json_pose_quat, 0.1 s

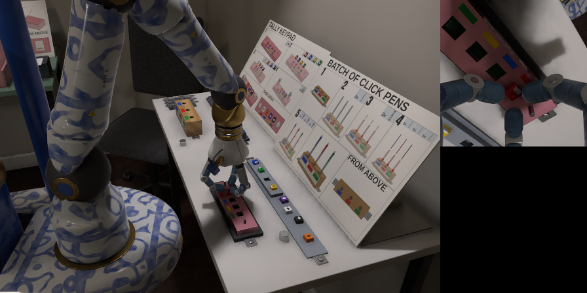R 340 146 35, 0 -1 -100, -60 80 0, 20, tips 0 -18 133, 16 9 133, -16 9 133. Camera 306 -586 596, 2 86 -52, 100 -3 -2
{"arm": {"position": [0.340, 0.146, 0.035], "rotation": [0.003, 0.315, -0.949, 0.003], "gripper": 0.020, "thumb": [0.000, -0.018, 0.133], "index": [0.016, 0.009, 0.133], "middle": [-0.016, 0.009, 0.133]}}

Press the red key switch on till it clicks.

{"arm": {"position": [0.340, 0.147, 0.033], "gripper": 0.010, "thumb": [0.000, -0.013, 0.133], "index": [0.011, 0.007, 0.133], "middle": [-0.012, 0.006, 0.133]}}
